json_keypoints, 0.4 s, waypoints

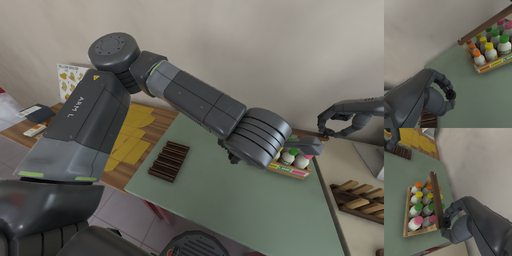R 544 -289 203, 0 0 -100, 57 82 0, 21, tips 14 28 124, 24 64 126, 6 64 125, -10 43 56, -22 42 51. L 360 -4 174, 0 0 -100, -98 -22 0, 20, tips 14 -28 124, 24 -64 126, 6 -63 125, -10 -43 56, -22 -41 51. Base. Camera 101 28 514, 67 27 -69, 35 -94 -2
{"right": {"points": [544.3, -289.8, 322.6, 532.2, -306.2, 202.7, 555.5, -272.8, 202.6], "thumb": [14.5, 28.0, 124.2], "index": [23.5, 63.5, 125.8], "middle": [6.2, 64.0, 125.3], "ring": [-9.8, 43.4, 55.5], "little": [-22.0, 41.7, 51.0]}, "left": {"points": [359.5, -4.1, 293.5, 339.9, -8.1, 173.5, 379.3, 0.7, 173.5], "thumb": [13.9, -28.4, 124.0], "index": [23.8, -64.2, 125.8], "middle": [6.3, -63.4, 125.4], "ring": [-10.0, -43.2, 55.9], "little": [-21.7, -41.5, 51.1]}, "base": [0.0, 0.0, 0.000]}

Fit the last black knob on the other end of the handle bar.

{"right": {"points": [544.1, -290.0, 320.3, 536.5, -300.3, 200.2, 551.6, -278.9, 200.3], "thumb": [16.0, 38.6, 121.0], "index": [22.6, 58.2, 123.9], "middle": [6.1, 59.5, 124.0], "ring": [-9.9, 43.7, 55.3], "little": [-21.6, 41.7, 51.0]}, "left": {"points": [363.2, -6.2, 297.1, 350.3, -8.7, 177.1, 376.2, -2.9, 177.1], "thumb": [14.6, -39.4, 121.0], "index": [22.9, -58.6, 123.6], "middle": [6.1, -58.2, 123.3], "ring": [-10.3, -42.8, 55.4], "little": [-21.1, -40.8, 51.7]}, "base": [-0.1, 0.0, 0.000]}
